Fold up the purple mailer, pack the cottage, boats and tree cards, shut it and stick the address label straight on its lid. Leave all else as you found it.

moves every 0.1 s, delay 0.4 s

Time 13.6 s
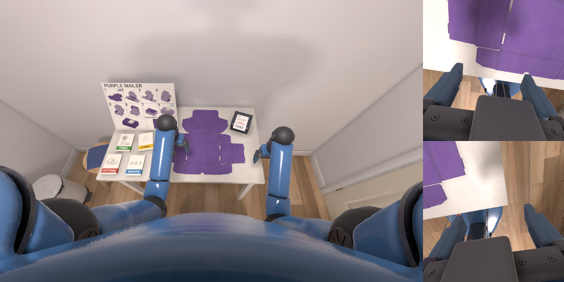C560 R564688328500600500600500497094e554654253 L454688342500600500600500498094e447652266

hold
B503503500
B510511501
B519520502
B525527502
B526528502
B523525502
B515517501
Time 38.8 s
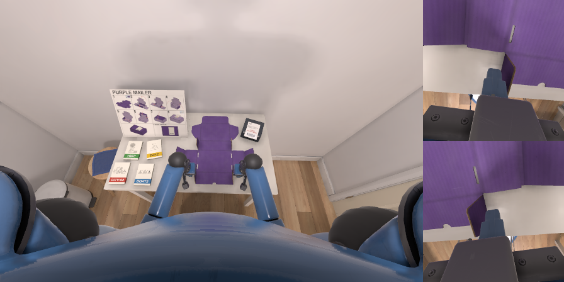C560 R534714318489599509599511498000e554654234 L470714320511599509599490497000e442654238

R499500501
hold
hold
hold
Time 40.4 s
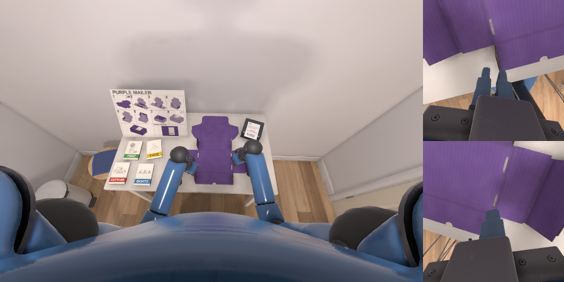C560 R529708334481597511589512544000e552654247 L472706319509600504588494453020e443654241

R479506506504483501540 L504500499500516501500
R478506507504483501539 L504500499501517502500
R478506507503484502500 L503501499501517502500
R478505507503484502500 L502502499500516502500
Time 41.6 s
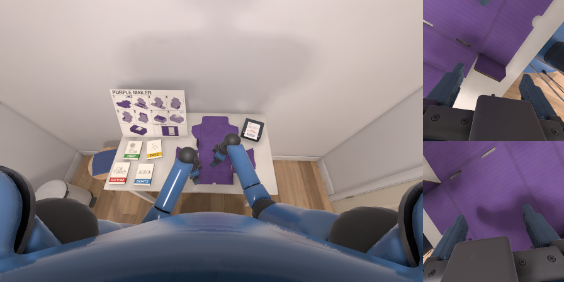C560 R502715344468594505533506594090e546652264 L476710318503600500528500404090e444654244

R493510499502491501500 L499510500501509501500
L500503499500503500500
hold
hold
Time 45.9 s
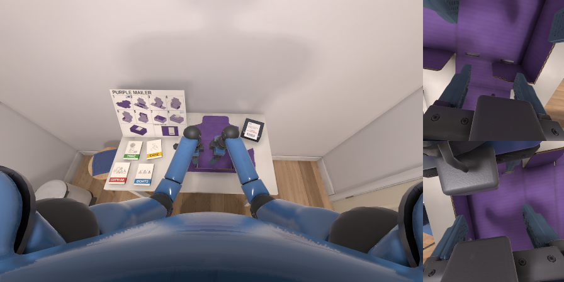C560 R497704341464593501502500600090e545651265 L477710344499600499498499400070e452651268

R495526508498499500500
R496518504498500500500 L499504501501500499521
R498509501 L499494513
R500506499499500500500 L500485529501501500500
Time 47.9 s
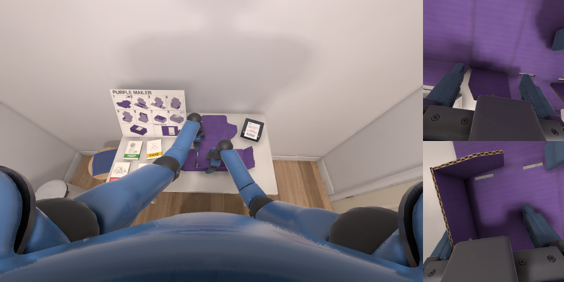C560 R493725338464593500502501600090e543651267 L477720372500600500497500400090e458637299

hold
R499506499 L497500494500498500500
R499507499 L494499489500497500500
R498511499 L495495489
R498514499 L498490492
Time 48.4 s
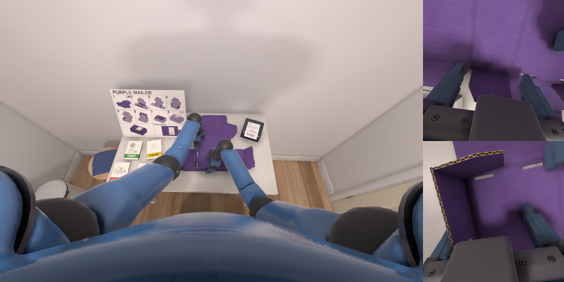C560 R493725338464593500502501600090e543651267 L477721372500600500497500400090e458636299

R498515498 L500491489
L500492487
L499493485
L498494482
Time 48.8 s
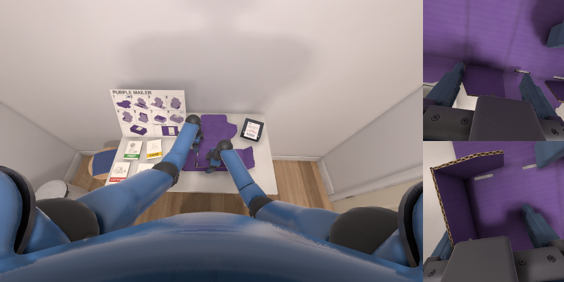C560 R492725339464593501502500600089e543651267 L475719370500600502500502400092e456640294

L499495480
L499497479496500500490
R499509498 L499500481
R500506498 L499502483496500500479
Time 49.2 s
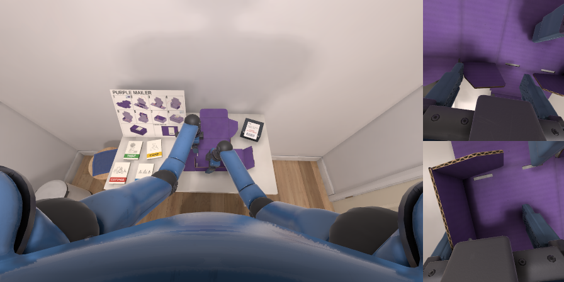C560 R492725339464593503503498600089e543651267 L475713366500600503500503400092e455644288

R500505499 L499504483
L499506483
L499507480
L500507480
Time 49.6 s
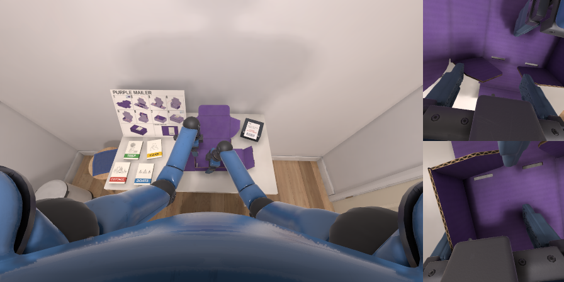C560 R492725339464593503503498600090e543651267 L475708359500600503500503400085e454648280

L500506487
hold
hold
hold
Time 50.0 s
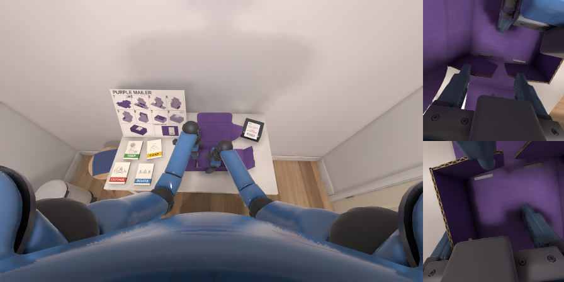C560 R493725339464593501503500600090e543651267 L475709350500600502500502400071e452650273

L500506500499500500493
R500503498496500500500 L500508500
R503486497496507500500 L500509500
R506467497495514499500
R508457498496517499500
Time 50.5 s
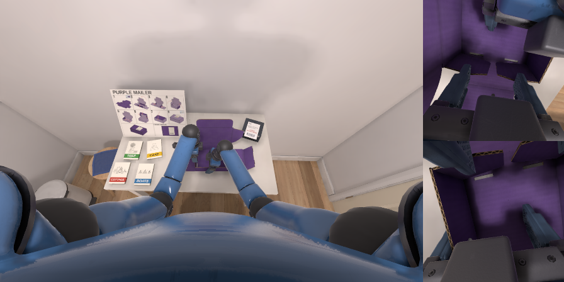C560 R493725339464593501502500600090e543651267 L475709347500600501500501400070e452651271

R511457498497518499460
R520469501497518498460
R531482504497518498460
R540491506497518499500
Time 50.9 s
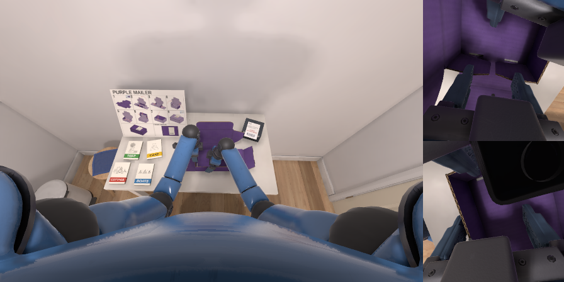C560 R494715337465594502517504599090e544652263 L475710347500600501500501400063e452651270

R545497507497518498470
R546500507498518498500
R546500507498518498500
R547501508498518498500
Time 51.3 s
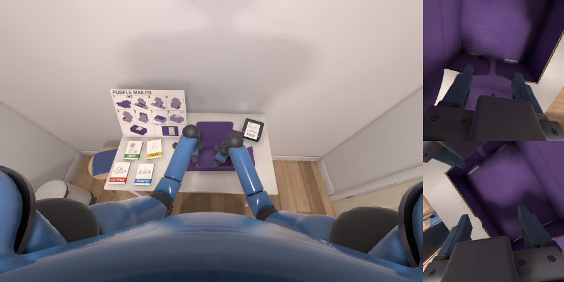C560 R505703338468595508543507590069e548653258 L475710347500600501500501400063e452651270

R546501509498518498500
R546503510498518498500
R546505512498518498500
R545505513498518497500
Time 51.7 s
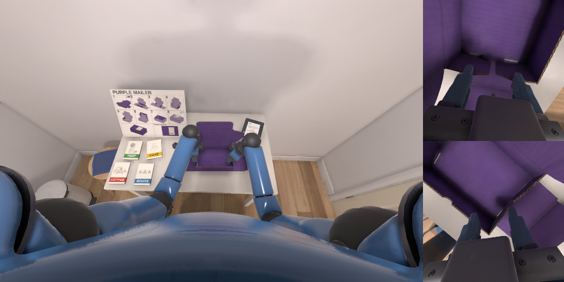C560 R526702340473596513567509574046e551654254 L475710347500600501500501400063e452651270

R545505514498518497500
R545506513498518498500
R543508513498518498500
R535515510497518498500
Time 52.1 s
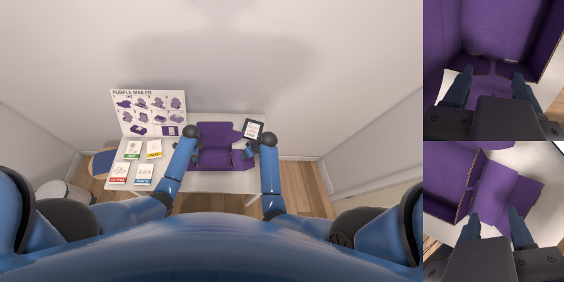C560 R547704345480597517585509552046e553654255 L475710347500600501500501400063e452651270

R526523508498518498500
R515533505498518498500
R506538502498516498500
R500525500499510499500
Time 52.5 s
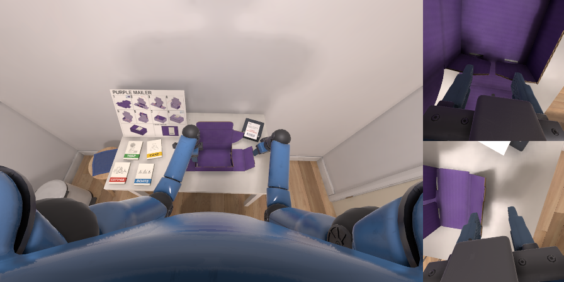C560 R566707350487598518596508526046e556653261 L475710347500600501500501400063e452651270

R500508500
R500501501
hold
hold
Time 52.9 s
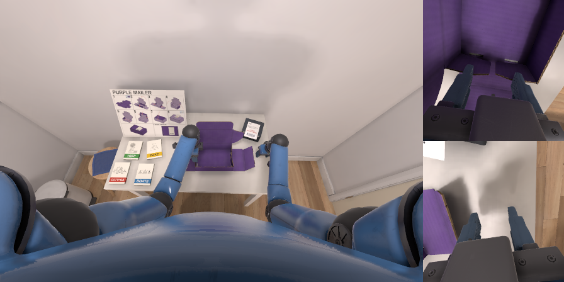C560 R572721351494598517600506501046e557652264 L475710347500600501500501400063e452651270

hold
R499501502
hold
R500501502
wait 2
R488502501
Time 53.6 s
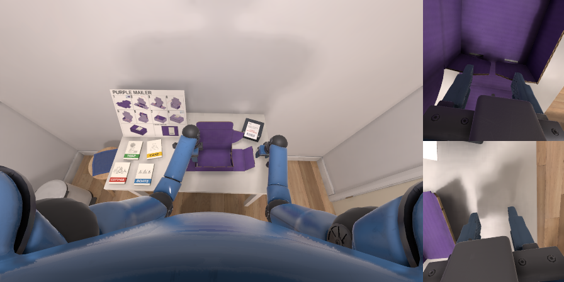C560 R572722351494598517600506500046e557652264 L475710347500600501500501400063e452651270

R475503501
R468500501
R468498501
R475498501
R483498501500500502500
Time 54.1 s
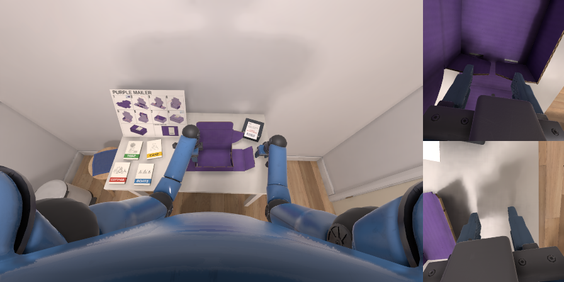C560 R570722352494598517600506500046e557652264 L475710347500600501500501400063e452651270

R488493501500500504500
R490488501500500505500
R489485502502500505500
R487484502504500505500
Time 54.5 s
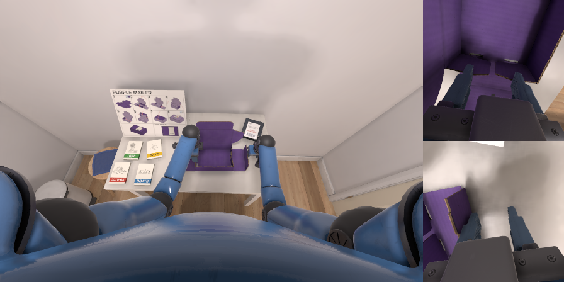C560 R557721351495598517600506500046e554652263 L475710347500600501500501400063e452651270

R483484501506501505500
R479485501508502505500
R475487501509501505500
R473490502509501505500
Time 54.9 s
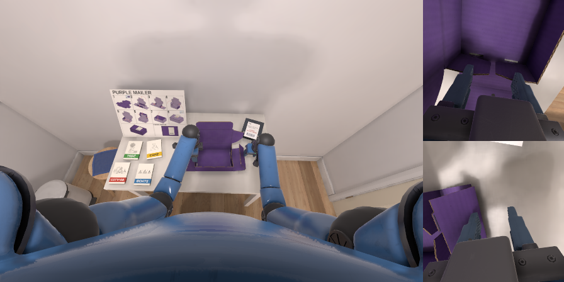C560 R552716351489598519599511500045e553653261 L475710347500600501500501400063e452651270

R470494502508502503500
R468498501508502501500
R465502501509501499500
R467507501509501497494
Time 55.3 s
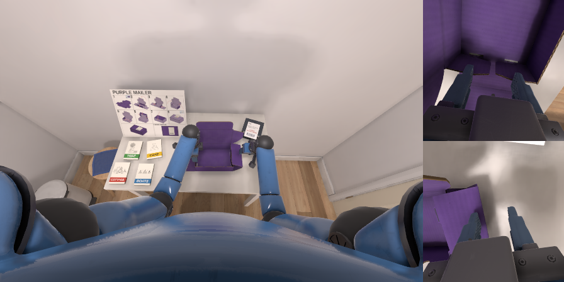C560 R544709352483594530598518500046e552654254 L475710347500600501500501400063e452651270

R478513501508502493500
R491516501508501489478
R500516501508500488500
R505516501507500489468 L499507500499500500503
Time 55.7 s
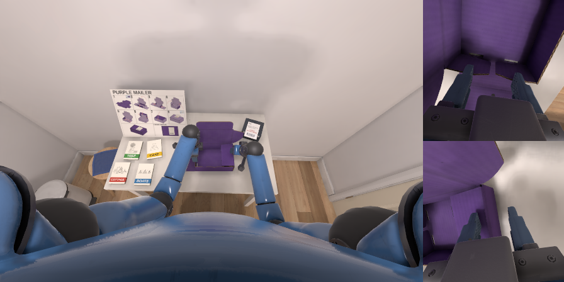C560 R530707352482588543598520500046e552654248 L475710347500600501500501400063e452651271

R506515501506500490500 L500505500
R506516500506500491500 L500504500
R506517500503500492500
R506516500500501493500
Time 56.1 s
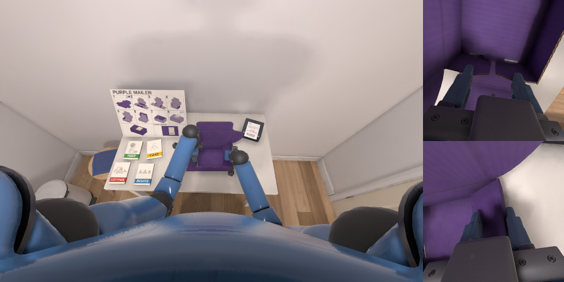C560 R525713352496584555600505500034e552654244 L475710347500600501500501400063e452651270

R505513501499501495500 L500503501
R503510501
R502512500
R502515500
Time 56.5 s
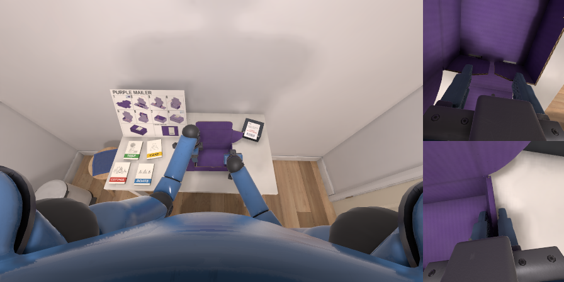C560 R528717352505578562600493501018e553654243 L475710347500600501500501400066e452651271

R502516500499500498507
R501517500
R501519500
R502520501500500498510
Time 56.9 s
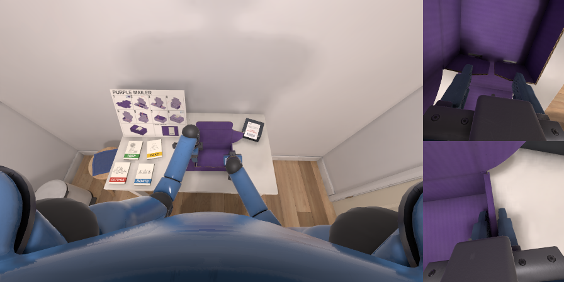C560 R528720352508578562599490500018e552654244 L475710347500600501500501400066e452651270

R502518501501499499504
R502517502502500499500
hold
hold
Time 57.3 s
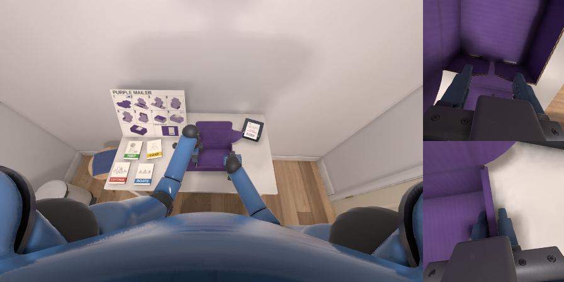C560 R528722352509579561599489500018e552654246 L475710347500600501500501400066e452651271

hold
hold
hold
R502505503505502505500 L495495500500493499500
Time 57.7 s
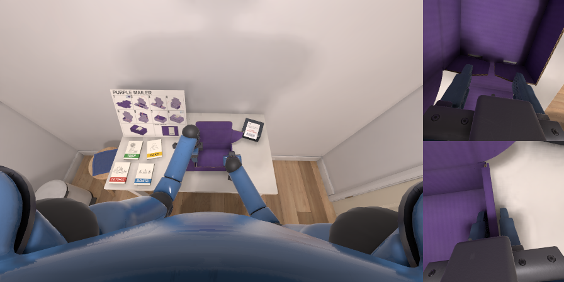C560 R528723352508581558599489502022e551654247 L475710347500600501500501400066e452651271

R500496503505502511500 L490487498500486498480
R501495503505502508500 L486485499501483498500
R502497502504501503487 L484489499501483499500
L481494500501483498500
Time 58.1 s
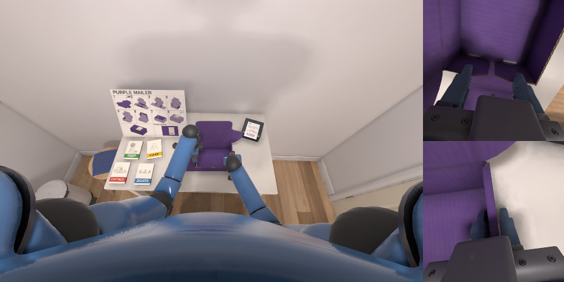C560 R527723352506581558600491502022e551654247 L475710347500600501502501400066e452651271

L479499501501483498500
L477502503501484499500
L477502505501484498500
L477502505501483498500
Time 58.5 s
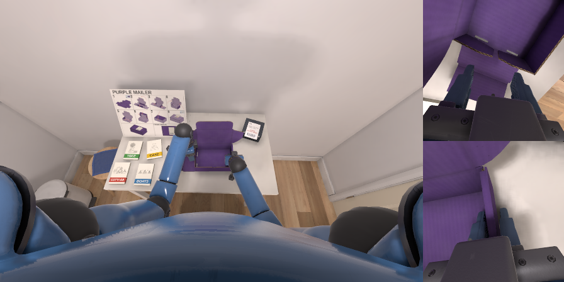C560 R528722351499580560600501500022e553654242 L469704345503600502527502404054e450652266

R500500500500500499495 L476502503501483499500
R500500500 L477502503501484499500
L477502503501484498500
L477502503501483498500
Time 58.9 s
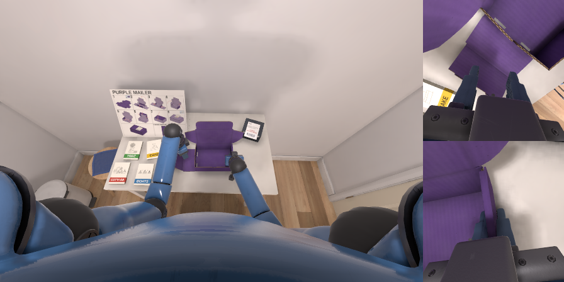C560 R528722351499579561600501500014e553654242 L458704347505600505551502414046e447652264

L477502503501483498500
L477502504501483498500
L477503504501484499500
L479505503501484499500
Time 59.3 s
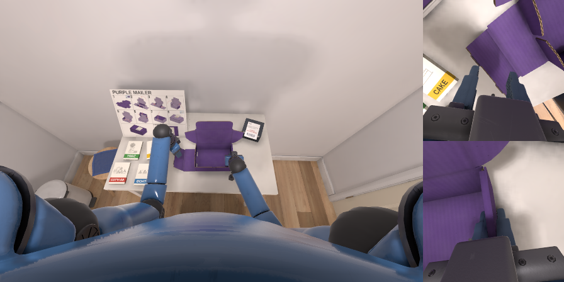C560 R528722351500579561600500500014e553654242 L448705348506599508572501430046e445653264

L482507502501483498500
L486510502501483498500
L490514502501484499500
L494518501501483499500
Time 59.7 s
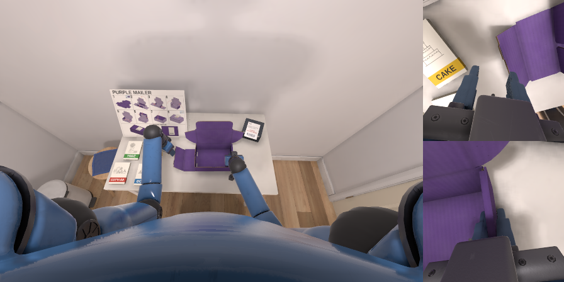C560 R528722351500579561600500500014e553654242 L437706350507599511587500451046e443653264

L497521500501483498500
L499522501502484498500
L500521501502485499500
L500513500501491499500
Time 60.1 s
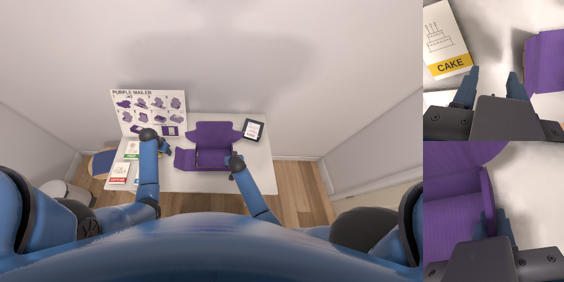C560 R528722351500579561600500500014e553654242 L432712351506599514597497475046e442653264

hold
L500500500
L500500500500500500500
hold
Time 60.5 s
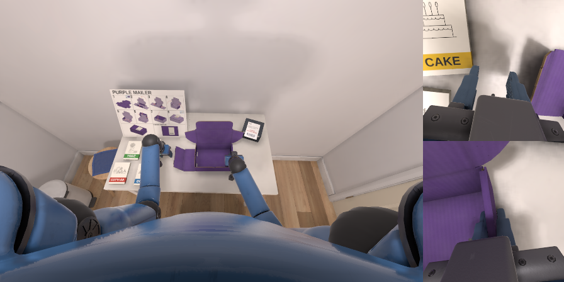C560 R528722351500579561600500500014e553654242 L431721351505598517600495499046e442653263

hold
R500500499 L500499500
R500500498 L500498499
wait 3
L512501500
L525502500
